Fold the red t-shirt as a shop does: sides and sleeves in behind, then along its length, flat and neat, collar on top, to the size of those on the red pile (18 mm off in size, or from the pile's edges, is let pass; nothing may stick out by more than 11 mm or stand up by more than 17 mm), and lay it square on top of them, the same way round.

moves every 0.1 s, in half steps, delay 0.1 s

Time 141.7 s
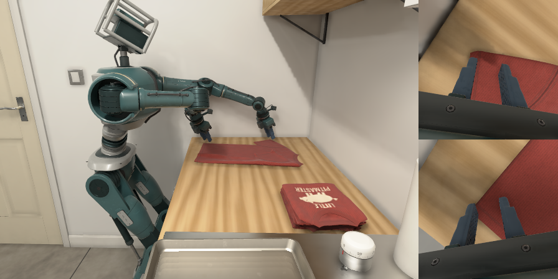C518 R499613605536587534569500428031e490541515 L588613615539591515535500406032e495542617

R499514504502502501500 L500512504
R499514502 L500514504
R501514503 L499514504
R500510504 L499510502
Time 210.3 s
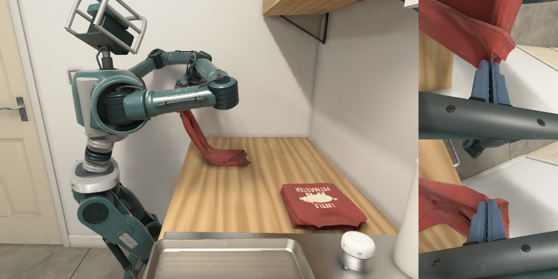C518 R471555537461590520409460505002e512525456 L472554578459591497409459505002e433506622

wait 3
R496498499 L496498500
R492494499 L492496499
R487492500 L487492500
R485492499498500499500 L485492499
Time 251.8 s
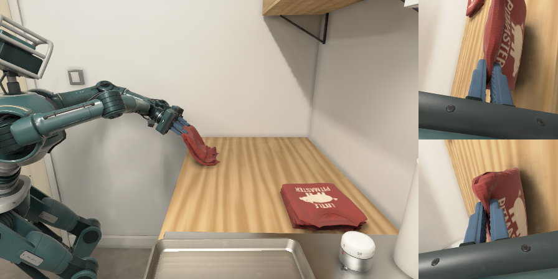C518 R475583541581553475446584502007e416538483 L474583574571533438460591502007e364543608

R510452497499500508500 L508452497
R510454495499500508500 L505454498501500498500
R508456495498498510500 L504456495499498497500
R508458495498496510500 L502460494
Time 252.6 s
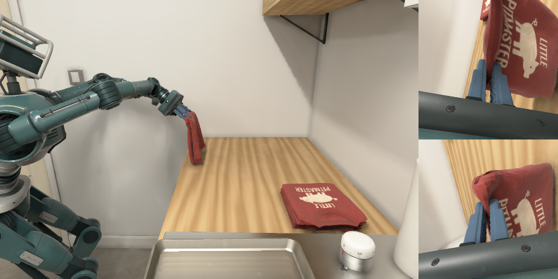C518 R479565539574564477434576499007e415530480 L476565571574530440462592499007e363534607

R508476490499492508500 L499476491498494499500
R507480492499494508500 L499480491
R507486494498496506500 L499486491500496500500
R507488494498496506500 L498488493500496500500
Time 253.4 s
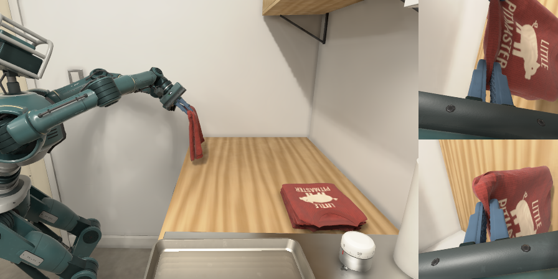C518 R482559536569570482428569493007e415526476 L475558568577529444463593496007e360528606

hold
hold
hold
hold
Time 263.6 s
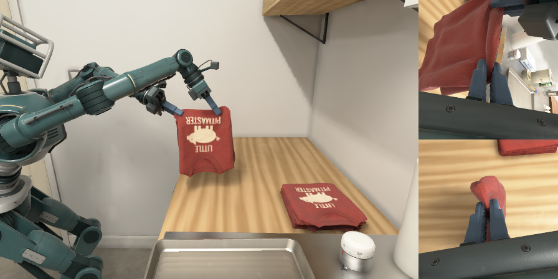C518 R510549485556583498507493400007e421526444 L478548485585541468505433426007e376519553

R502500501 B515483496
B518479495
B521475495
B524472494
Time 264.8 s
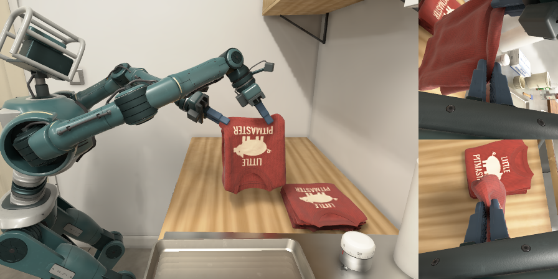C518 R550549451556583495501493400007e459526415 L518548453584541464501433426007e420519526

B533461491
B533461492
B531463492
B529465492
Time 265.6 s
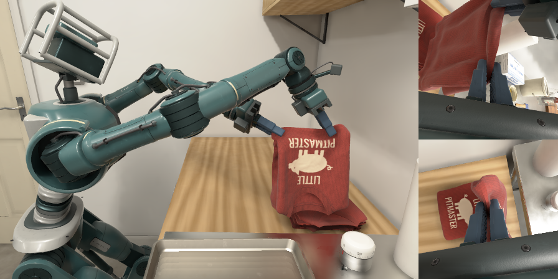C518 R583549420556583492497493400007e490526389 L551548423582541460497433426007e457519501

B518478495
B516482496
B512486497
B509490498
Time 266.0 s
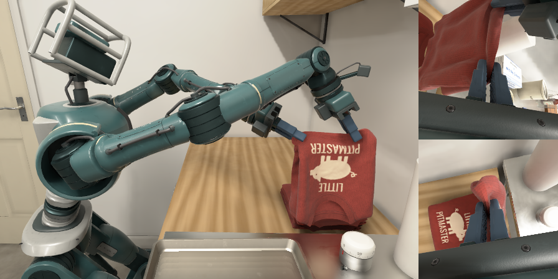C518 R593549410555583492495493400007e499526380 L561548413581541459496433426007e468519493

B505494499
hold
hold
hold
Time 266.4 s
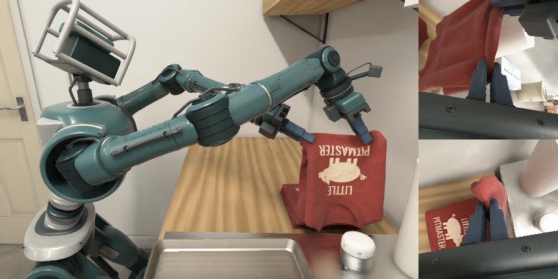C518 R596549407555583491495493400007e502526377 L564548411581541458496433426007e471519490

R500500500 L500500500
hold
hold
hold
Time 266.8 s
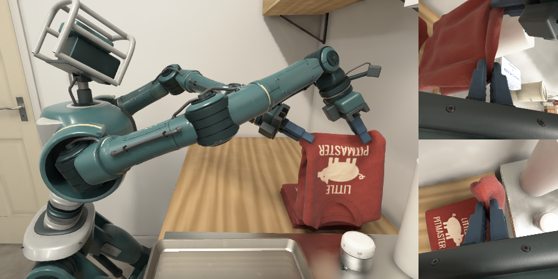C518 R595549407555583491495493400007e502526377 L564548411581541458496433426007e471519490

hold
hold
hold
hold
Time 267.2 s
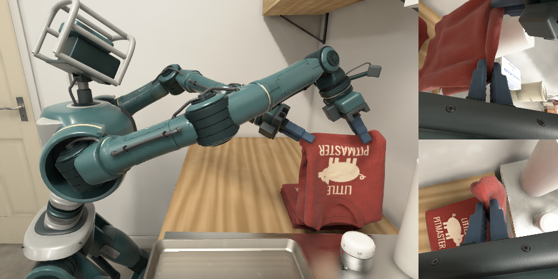C518 R595549407555583491495493400007e502526377 L564548411581541458496433426007e471519490

hold
hold
R503504499 L500502500
R503506499 L501504498
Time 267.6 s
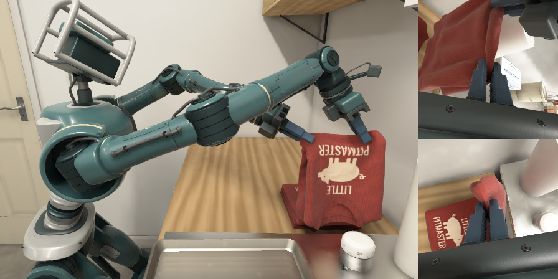C518 R595549407555583491495493400007e502526377 L564548411581541458496433426007e471519490

R503510499 L501508498
R501510498 L501508498
R501510498 L498510499
R501512498 L498510499
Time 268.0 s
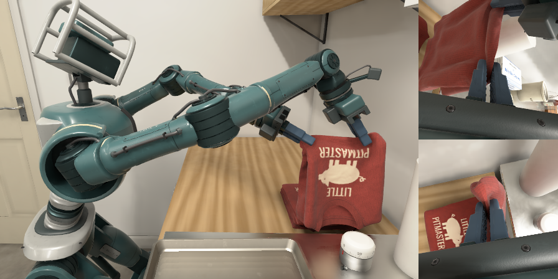C518 R596550407555583491495493400007e502527377 L564549411581541458496433426007e471519490

R501514498 L498512499
R501514498 L500512500
R500514500 L498512499e508514507
R499514502 L497512501e509514510
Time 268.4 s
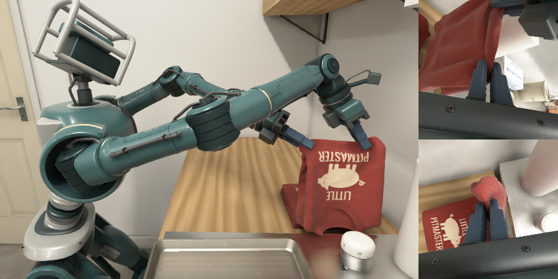C518 R596553407555583491495493400007e502528375 L564552410581541458496433426007e472520490

R499514504 L499514504e507510511
R500514506 L498514506
R499514508 L498514510
R500514513 L500512513
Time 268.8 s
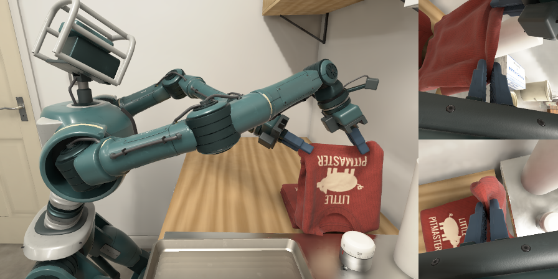C518 R595556408555583491495493400007e503529374 L564555411581541458496433426007e473523492

R500512517 L500510517
R502510522 L500508522
R502508524 L501508526
R502506529 L500508528
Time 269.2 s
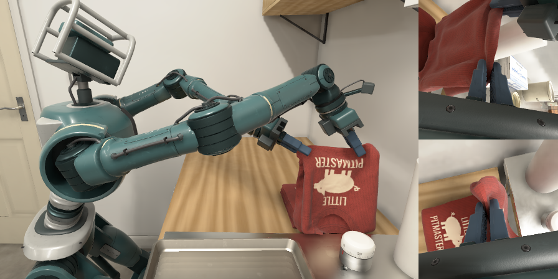C518 R595558411556583491495493400007e503530376 L564557414581541458496433426007e474523495

R501506526 L498508527
R501508526 L501506526
R502508522 L500508522e498496516
R503510520 L501508520
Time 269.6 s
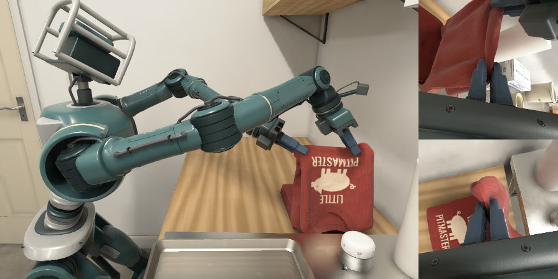C518 R596560417556583491495493400007e504530380 L564559420581541458496433426007e474523500

R502510518 L499506519
R502508518 L501508520
R502508518 L502508518497500501500
R503508516 L501508515
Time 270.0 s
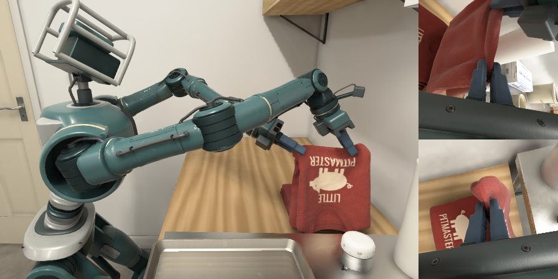C518 R596562421556583491495493400007e505531383 L565561424581541459496433426007e474523504

R501508513 L501506515
R501506513 L500506513
R502506511 L500506511
R502506511 L500506511498500499500
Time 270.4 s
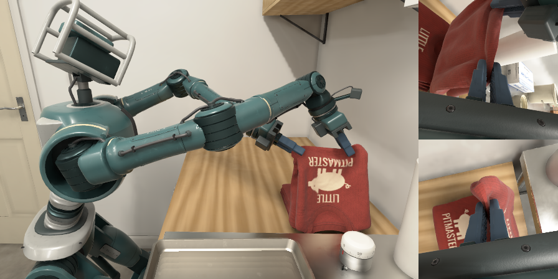C518 R596563424556583491495493400007e505532386 L565563427581541458496432426007e474524507

R503506510 L501506509
R502506507 L501504509
R500504504 L500502504
hold
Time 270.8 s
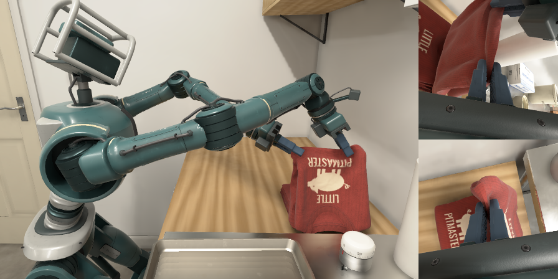C518 R597565426556583491495493400007e506532388 L565564429581541458496432427007e475525509

hold
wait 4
R503502503 L500502506497500501500
R503504510 L500502511
R504506517 L503504516
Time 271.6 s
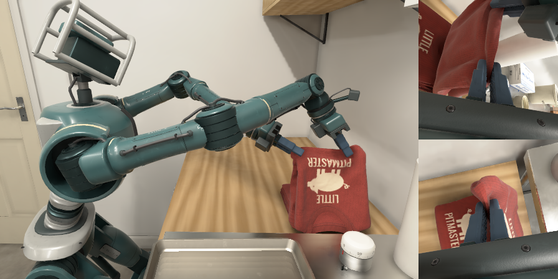C518 R597565426556583491495493400007e506533388 L565564430581541458496432427007e475525509

R504506518 L502506518498500499500e499502515
R503508520 L502508522496500500500e499504519
R503510525500498500500 L502508524496500500500
R503510525 L503510527496498499500
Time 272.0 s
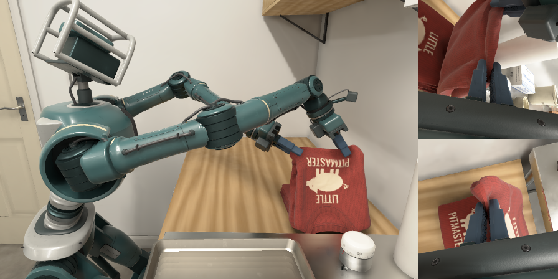C518 R597566430556583491495493400007e506533392 L566565434581540457496431428007e475526512

R503512527 L502510524496498499500
R505512526 L503512525496500500500
R505512526 L503512525494500500500
R503512525 L503512525494498500500
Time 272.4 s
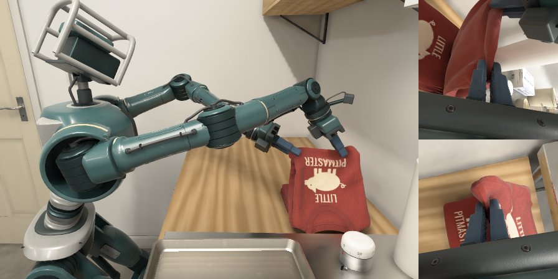C518 R598569436555583492496493400007e506535398 L567568439581539457497429430007e475529518

R503514525499498497500 L502514524494498500500
R504516523 L502514522494498500500
R503516520 L501516520494500500500
R504514518 L502512518494500500500
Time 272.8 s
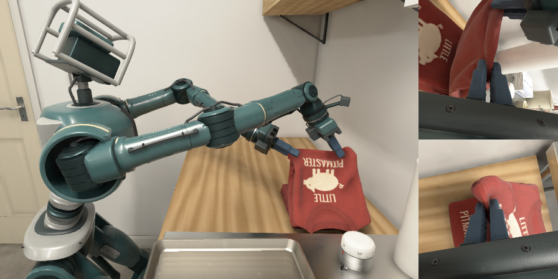C518 R599572441556582492496493400007e506537404 L567571444582537456498426433007e475534523

R504512517498498499500 L503512516
R503512514 L501512513497498501500e498508510
R501512513 L501512513e499508508
R503510510 L500510511498500499500e499508508
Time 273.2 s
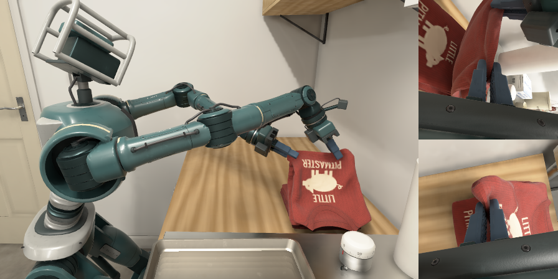C518 R600575444556582492497492400007e505539410 L568574448582536455498424435007e475537527

R503508510498500499500 L501508509e500508506
R502504505 L500504506498500499500
hold
hold
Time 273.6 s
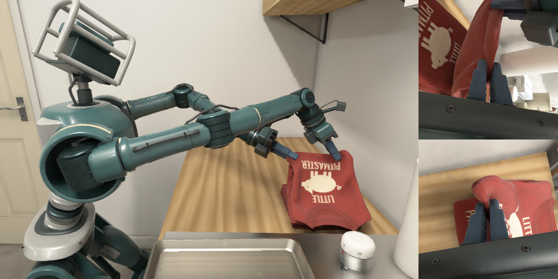C518 R600576446556582491497491400007e504541414 L568575450582535455498423436007e475539528

hold
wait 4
R501500496 L500498496
R500500489 L497498490 B501502501
R500500483 L497500484 B502504503
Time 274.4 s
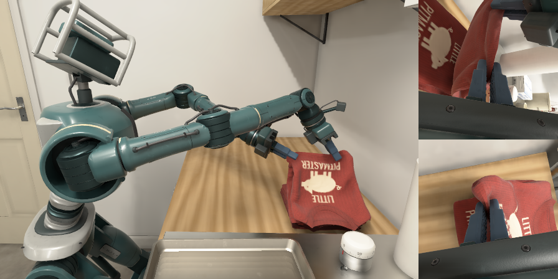C518 R600576446556582491497491400007e504541413 L568575449582535455498423436007e475539528

R500500478500502500500 L497500480500502500500 B503506504
R497500473 L498500476 B504508505
R496498464 L497498467500502500500 B504509505
R497498458500502500500 L495500462498502499500 B504510506
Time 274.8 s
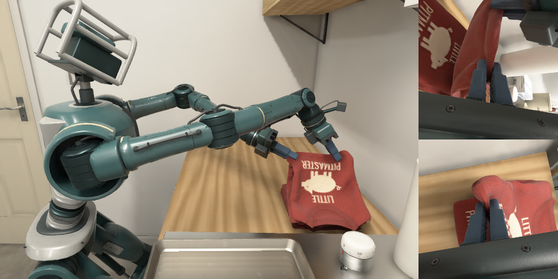C518 R600576446556582491497491400007e507540409 L569575449582535455498423436007e476539528

R496500454500504500500 L495498457498504499500 B505512507
R497500452 L495500456 B506513508
R498500450498502499500 L496500454500504500500e510494463 B506514508
R496500443500504500500 L496500449 B506514509
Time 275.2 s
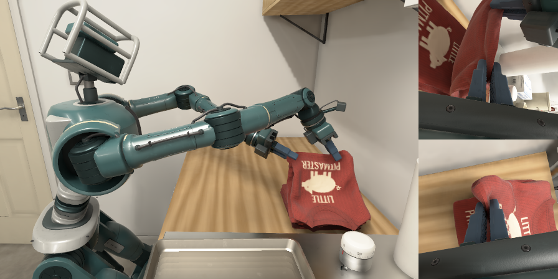C518 R600576446556582491497492400007e510538405 L569575449582535455498423436007e477541529

R495500440500504500500 L493498446500504500500 B506515509
R496500443500504500500 L494500448 B507515509
R497500445 L496500449500504500500 B507515509
R496500443500504500500 L494498447498504499500 B506515509
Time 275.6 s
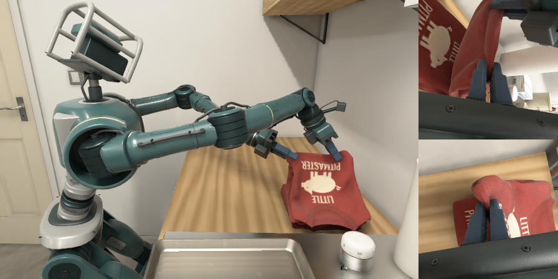C518 R600576446556582491497491400007e512537402 L568576449582535455498423436007e477540530

R496500443 L494498448498504499500e506500462 B506515509
R496498447500502500500 L493498450500504500500 B506514509
R497500452500502500500 L495500456 B506513508
R498502454498504499500 L497500458500502500500 B505512507
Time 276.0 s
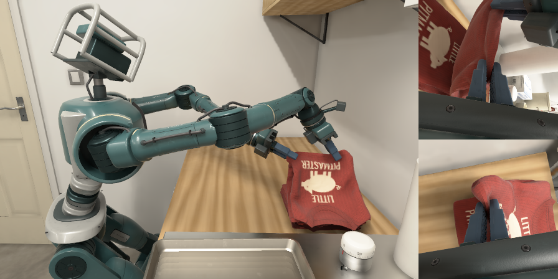C518 R600576446556582492497492400007e513537401 L568575449582535455498423436007e477540530

R498500459 L495500462498502499500 B505511506
R499500463500502500500 L496498466498502499500 B504509506
R499500470500502500500 L497500473500502500500 B503508505
R498500476 L498500478500502500500 B503506504
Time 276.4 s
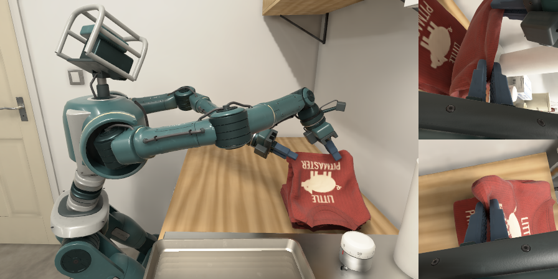C518 R600576446556582491497491400007e513537401 L569575449582535455498423436007e477542530

R498498482 L497498484 B502505503
R502500490 L499500491 B501503502
R500500494 L500500496
Le499494497
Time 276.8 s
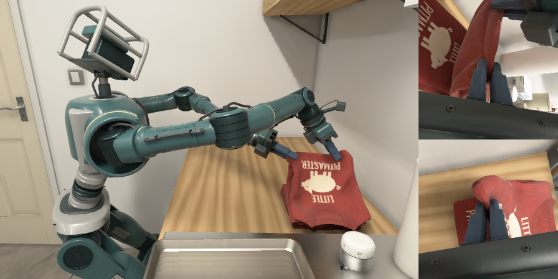C518 R600576446556582491497491400007e513537401 L569575449582535455498423436007e477542530

hold
hold
hold
R500500500 L500500500
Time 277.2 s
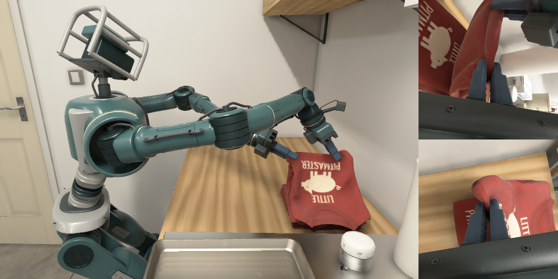C518 R600576446556582491497491400007e513537401 L569575449582535455498423436007e476541530

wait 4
R504500506 L502498505
R507500511 L505498508
R510500514 L508498512
R513498511 L512498509
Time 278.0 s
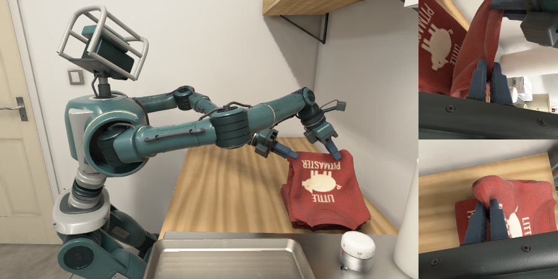C518 R601576447556582491497491400007e513537402 L569575450582535455498423436007e476541530

R514498508 L514498509
R514500508 L514498508
R515500510 L514498508
R515500510501500498500 L514498509
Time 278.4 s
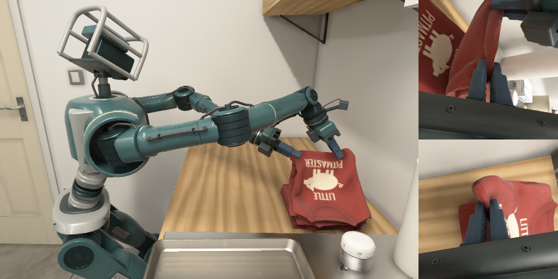C518 R604576449556582491497491400007e514537406 L572575452582535455498423436007e476541530

R512500509 L508500507
R506498507 L504500506
R502498505 L502500505
R500498504 L502498507
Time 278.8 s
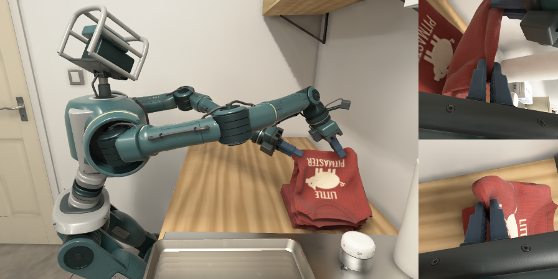C518 R606576451557582491497492400007e515538410 L574575453582535455498423436007e476542529

R501500503 L500498504500500500500
hold
L498500499
hold
hold
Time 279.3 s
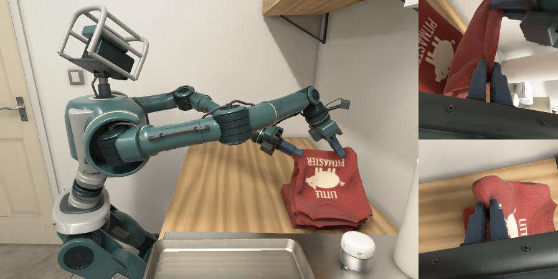C518 R606576451557582491497492400007e515538410 L574575454582535455498423436007e476541530

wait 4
R499504502498500499500 L499504502
R499510504496500500500 L497508503
R498514506 L496512505
R498516506494500500500 L495516507
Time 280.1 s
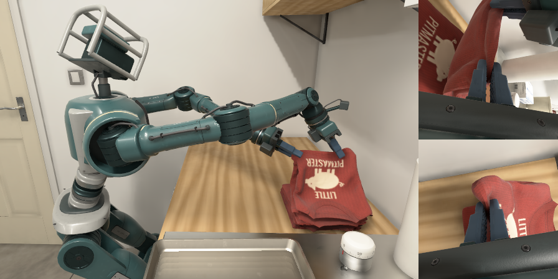C518 R605577452556582490497490401007e515538411 L574576454582535455498423436007e477542530

R497518507494500500500 L495518507
R496522511494498500500 L495520509e502512511
R496524511492498499500 L494522511e501512513
R496526511492500499500 L496524511
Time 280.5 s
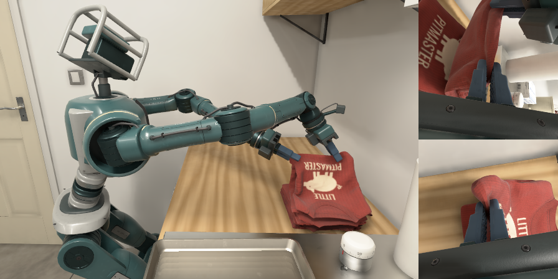C518 R604581454557581487498486401007e516539412 L573580456582535456498423436007e477545533

R497526514490500498500 L497524514501498498500
R499526515490500498500 L497524514
R498528516489500500500 L496526516503500499500
R500530517487500500500 L497528518
